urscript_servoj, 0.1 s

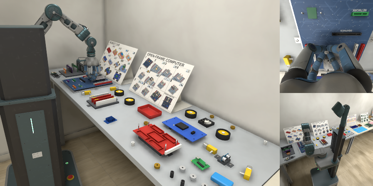R joints 7 83 33 104 0 43 -56, 221 -416 55, 0 0 -100, 82 -57 0, 10, tips 0 -13 158, 14 0 158, 0 16 158, -16 0 157. Torso joints 587. Base. Camera -1236 -57 558, 82 -43 -39, -45 -89 5
servoj([0.1259, 1.4539, 0.5723, 1.8115, -0.0003, 0.7590, -0.9712])
rq_move(239)
set_thumb([0.000, -0.013, 0.158])
set_index([0.014, 0.000, 0.158])
set_middle([0.000, 0.016, 0.158])
set_ring([-0.016, 0.000, 0.157])
set_torso([0.587])
set_base([0.000, 0.000, 0.0000])

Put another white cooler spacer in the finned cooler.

servoj([0.1266, 1.4520, 0.5667, 1.8103, 0.0017, 0.7670, -0.9710])
rq_move(224)
set_thumb([0.000, -0.019, 0.157])
set_index([0.020, 0.000, 0.157])
set_middle([0.000, 0.021, 0.157])
set_ring([-0.021, 0.000, 0.157])
set_base([0.000, 0.000, 0.0002])
